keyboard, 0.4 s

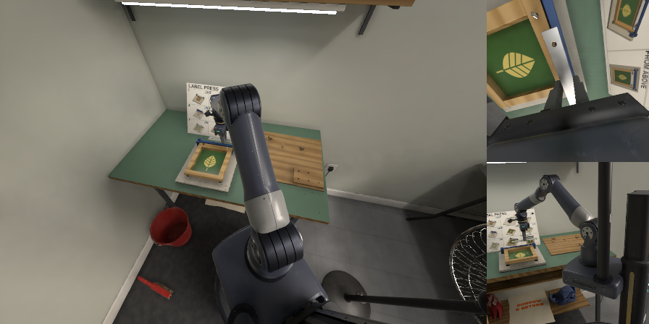R -106 624 651, 0 100 0, 22 0 98, 23. Base. Camera 729, 0 79 62, 100 0 0

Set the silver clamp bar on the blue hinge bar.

> a46 f9 s7 x23
